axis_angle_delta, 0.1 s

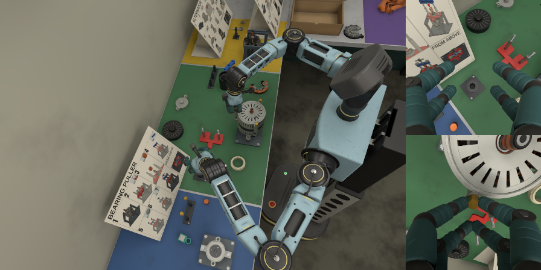R 482 -14 174, 6 6 -100, -70 72 0, 8, tips 19 -12 130, 19 12 130, -19 4 130, -19 -7 130. L 494 299 236, 61 -28 -74, -42 -91 0, 47, tips 19 32 131, 19 -32 131, -19 -32 131, -19 32 131. Base. Camera 168 585 1198, 32 -36 -88, -87 -48 -12

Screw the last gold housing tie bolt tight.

right position: 0.4 -0.9 0.1; rotation: 0.00 0.00 -1.00 36.5; gripper: 0.0; thumb: 0.0 1.4 -0.7; index: 0.0 -2.0 -1.0; middle: 0.0 -2.2 -1.4; ring: 0.0 2.2 -1.3
left position: 0.0 0.0 0.0; thumb: 0.0 0.0 0.0; index: 0.0 0.0 0.0; middle: 0.0 0.0 0.0; ring: 0.0 0.0 0.0
base: 0.0 0.0 0.0
